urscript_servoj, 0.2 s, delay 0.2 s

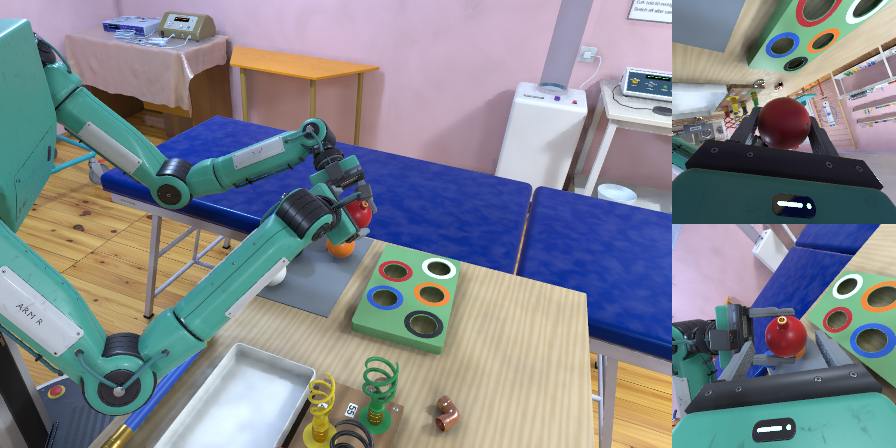R joints 33 14 -19 96 -127 64 13, 720 -79 215, 57 69 -44, 42 -71 -57, 90. L joints 42 -7 -12 73 -129 79 100, 740 -57 192, 26 -82 -51, 91 3 41, 68. Torso joints 684. Camera 493 -893 731, 20 82 -54, 98 -21 4
servoj([0.5744, 0.2505, -0.3263, 1.6780, -2.2108, 1.1113, 0.2323]) # right
rq_move(46) # right
servoj([0.7313, -0.1158, -0.2084, 1.2789, -2.2527, 1.3725, 1.7473]) # left
rq_move(98) # left
set_torso([0.684])

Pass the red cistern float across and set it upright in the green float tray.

servoj([0.5897, 0.1967, -0.3454, 1.5953, -2.2437, 1.0660, 0.1876]) # right
servoj([0.7314, -0.1159, -0.2084, 1.2802, -2.2525, 1.3734, 1.7481]) # left
rq_move(120) # left
